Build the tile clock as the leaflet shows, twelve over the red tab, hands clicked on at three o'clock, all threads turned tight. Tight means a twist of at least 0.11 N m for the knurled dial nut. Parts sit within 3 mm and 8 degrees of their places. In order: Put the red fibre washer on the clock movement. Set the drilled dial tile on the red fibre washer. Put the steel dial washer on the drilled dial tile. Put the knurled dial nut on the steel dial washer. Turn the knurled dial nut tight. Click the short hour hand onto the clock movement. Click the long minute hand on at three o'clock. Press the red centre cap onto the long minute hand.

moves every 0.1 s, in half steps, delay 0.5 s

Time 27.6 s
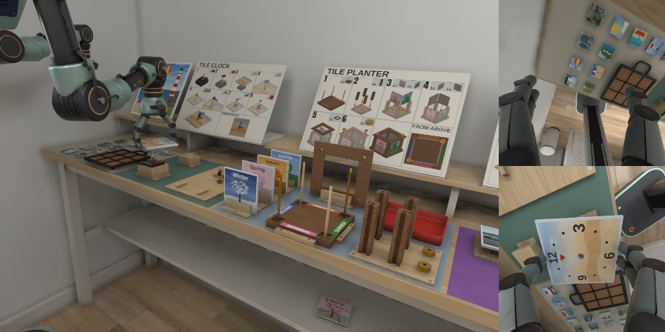C518 R422567517500600501426501432103t500438646i512558647m488558647e402526441 L335540591500600500596500473126t500575645i512426647m488426647e307498518

R499498498
hold
hold
R499498498
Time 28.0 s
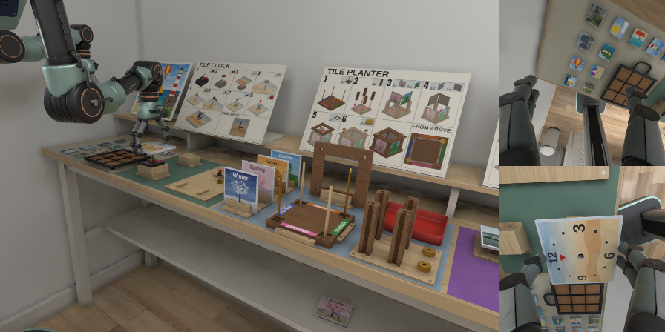C518 R420570515500600501444500417103t500438646i512558647m488558647e400526439 L335540591500600500596500473126t500575645i512426647m488426647e307497518

R496500499
R496502499
R499506498
R499508498
R499508498
R498508499
R498508499
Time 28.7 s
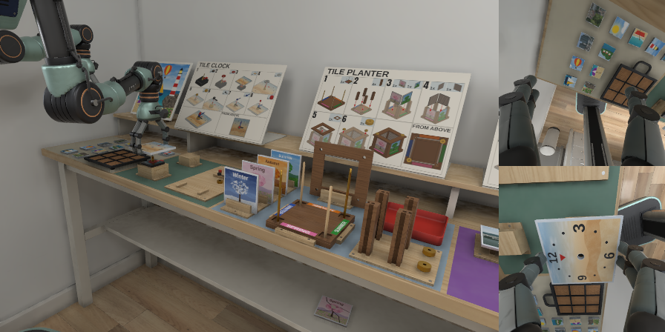C518 R420571515500600500444500417103t500438646i512558647m488558647e399526439 L335540591500600500596500473126t500575645i512426647m488426647e307498518

R499508498
R499508498
R501508498
R501508498
